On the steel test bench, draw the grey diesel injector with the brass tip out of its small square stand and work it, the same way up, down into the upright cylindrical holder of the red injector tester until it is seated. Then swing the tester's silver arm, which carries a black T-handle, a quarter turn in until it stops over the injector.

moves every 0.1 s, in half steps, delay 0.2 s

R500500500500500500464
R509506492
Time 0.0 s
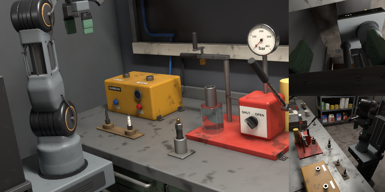C516 R437537608500600500571501429094e421514530

R522514483
R543526470
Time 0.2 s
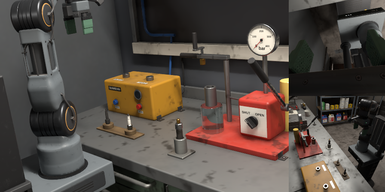C516 R438538608500600500571501429092e420514529

R561536457
R573546447
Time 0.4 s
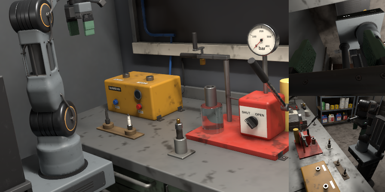C516 R442540605500600501571501429074e420514527

R578548443
R579550445
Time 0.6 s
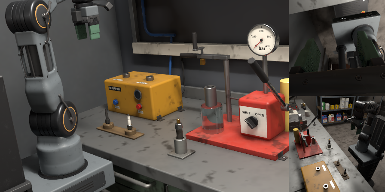C516 R449545600499600501571501429058e418515524

R579550445
R582550442
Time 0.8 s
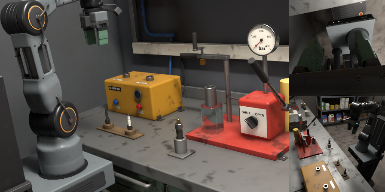C516 R457550594499600501571501429058e415515522

R582550442
R581550443
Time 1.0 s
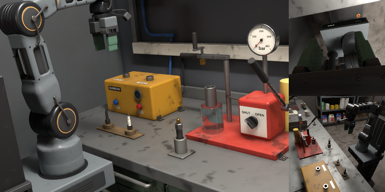C516 R466555588499600501571501429058e413515522

R581552443
R581550443499502498500
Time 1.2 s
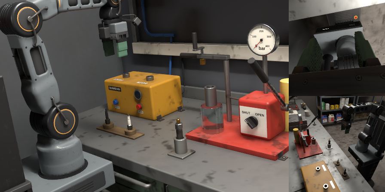C516 R474560582499600501571501429058e413515524

R581550443
R579552445
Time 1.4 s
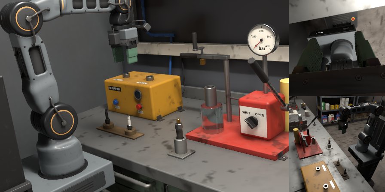C516 R482566577499600501570501429058e414515527

R579554445
R579558447
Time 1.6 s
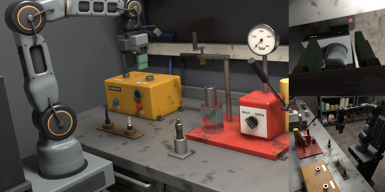C516 R490571571499600501570501429058e417514530

R574564448
R571572451
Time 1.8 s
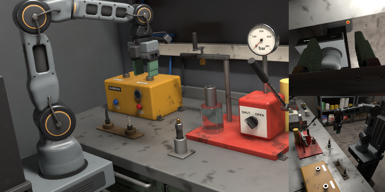C516 R498577565499600501570501429058e422514532

R564576455
R555584463
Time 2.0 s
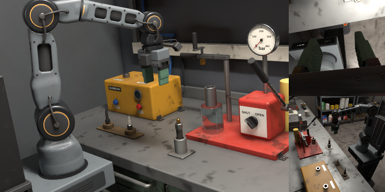C516 R506584560499600501570501429058e428514534

R543590470
R528582481
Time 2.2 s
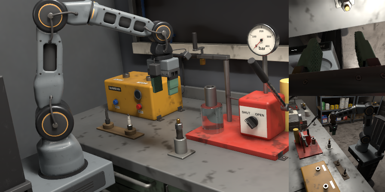C516 R512592556500600501570501428058e434515536

R513564491
R506540498
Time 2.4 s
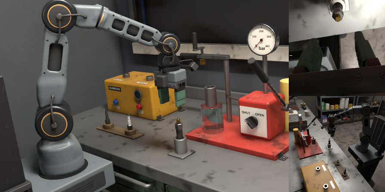C516 R515601554500600501570501428058e440517536

hold
R500504500
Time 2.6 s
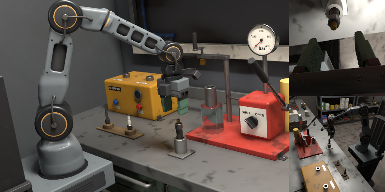C516 R515606553500600500570500428058e442517537

R500500500
hold
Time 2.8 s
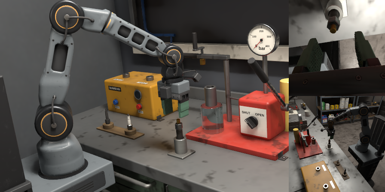C516 R516607553500600500570500428058e443517537

R502510506
R505526512500500500478
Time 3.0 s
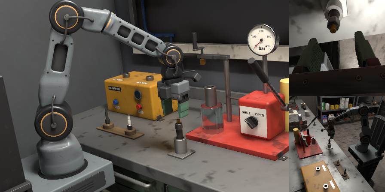C516 R516607553500600500570500428058e443517537

R507544515
R506556513500498500500
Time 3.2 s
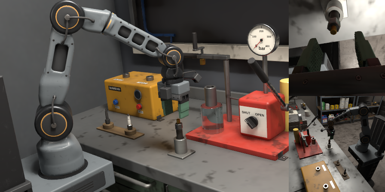C516 R516609554500600500570500428058e444518538

R502554509
R501542504
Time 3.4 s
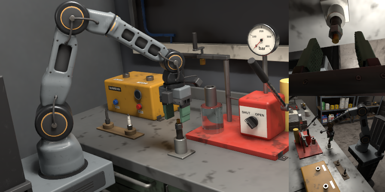C516 R517615556500600500570500429058e448519539

R498524501
hold
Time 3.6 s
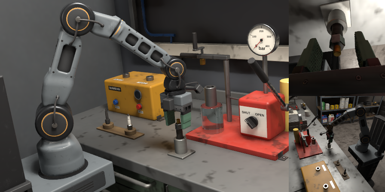C516 R517619556500600500570500429058e450520539

R500500500
R502500499500500500460
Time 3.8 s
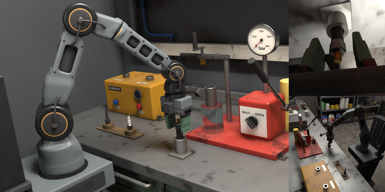C516 R517621556500600500570500429042e451520540

R502500499500500500464
hold
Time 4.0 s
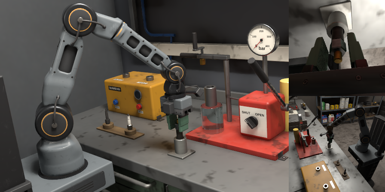C516 R517621556500600500570500429027e451520540

hold
hold
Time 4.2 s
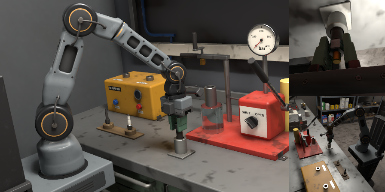C516 R517621556500600500570500429022e451521540

hold
R501480502
R501458502
R500438500
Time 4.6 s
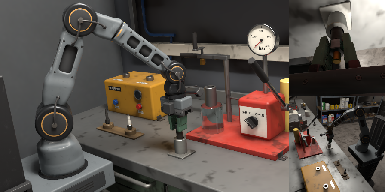C516 R517621556500600500570500429022e450520539

R500424500500502500500
R503408503500506500500
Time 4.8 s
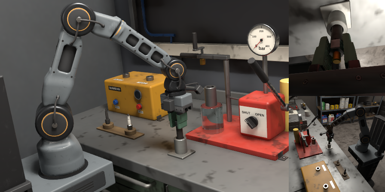C516 R517615556500600500570500429022e447519539

R505398506500512500500
R513394512500520500500
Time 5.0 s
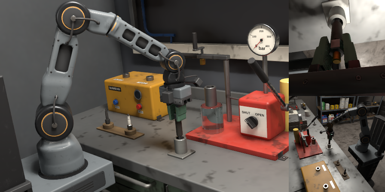C516 R517607556500600500570500428022e443518538

R523398520500524500500
R535406534498526501500
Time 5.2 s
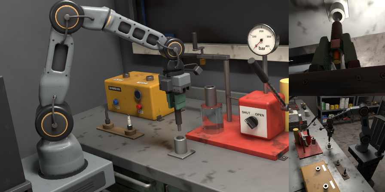C516 R518596557500600500566500425022e440517537

R545418546500528500500
R557436559500528500500
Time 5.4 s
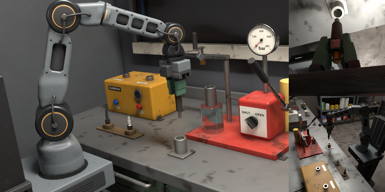C516 R520585560500600500559500419022e442517538

R566452567500528500500
R573470575500528500500
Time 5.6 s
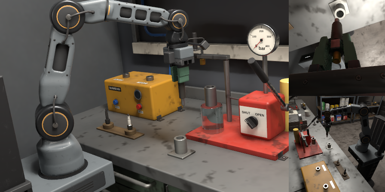C516 R525577565500600500550500414022e447519540

R574486576502526499500
R571496573502522499500
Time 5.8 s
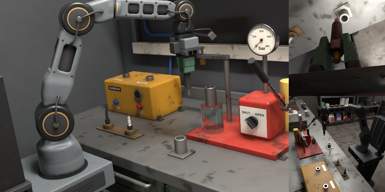C516 R532573572499600500541500409022e455523545

R569502570502518499500
R554506553500512497500
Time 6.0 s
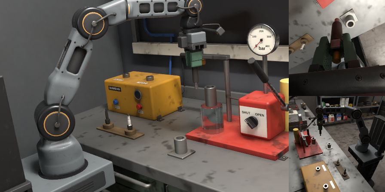C516 R540572580499600500533500406022e464529550

R537504539
R519500518
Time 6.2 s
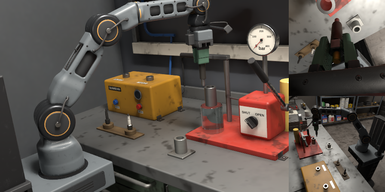C516 R546572587499600500527500404022e471537554

hold
hold
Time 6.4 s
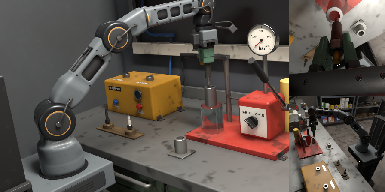C516 R549572590500600500526500403022e474540556

hold
R498514501
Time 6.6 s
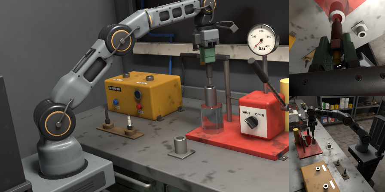C516 R550573591500600500526500403022e474540556

R498530501
R497542500
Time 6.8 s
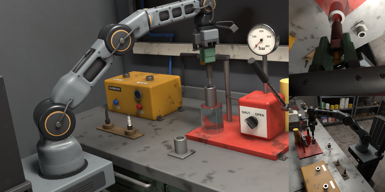C516 R550573591500600500526500403022e474540556

R497546500
R499550498
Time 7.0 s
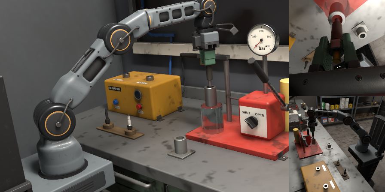C516 R550577591500600500526500403022e473539556

R500548500
R500546500
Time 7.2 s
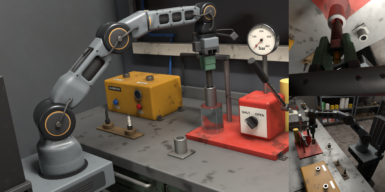C516 R550582591500600500526500403022e473538556

R500540500
R500530500
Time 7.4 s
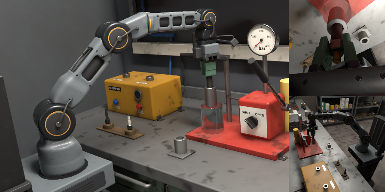C516 R550587591500600500526500403022e473538556

R499520498
hold
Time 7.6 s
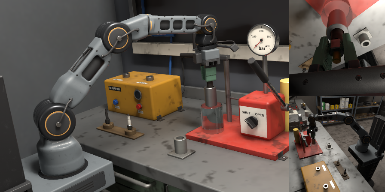C516 R550591591500600500526500403022e473538556

R499506498
R500506500
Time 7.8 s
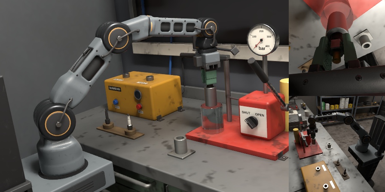C516 R550593591501600500526500403022e472538555

hold
R500506500500500503512
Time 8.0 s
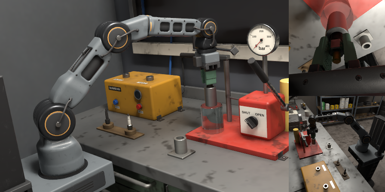C516 R550593591501600500526500403022e472538555

hold
hold
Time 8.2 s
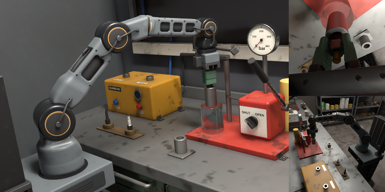C516 R550593591501600500526500403022e473538555

hold
hold
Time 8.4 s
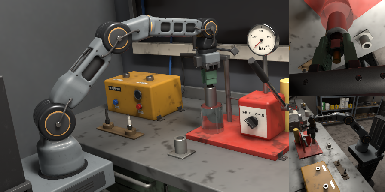C516 R550593591500600500526500403032e473539556

hold
hold
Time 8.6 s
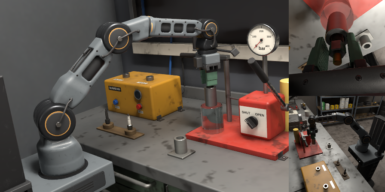C516 R550593591500600500526500403034e473539556

hold
hold
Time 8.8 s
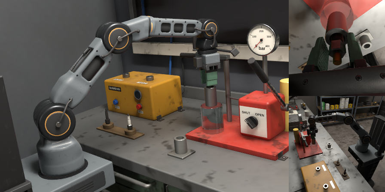C516 R550593591500600500526500403034e473539556

R500482500500500500522
R500458500500502500500
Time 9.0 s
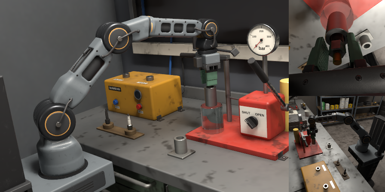C516 R550593591500600500526500403034e473539556

R498430501502512496500
R494414505505522493500
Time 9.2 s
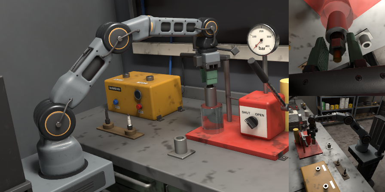C516 R550589591500600500526500403034e473538556

R478416511509528492500
R463428519511532491500
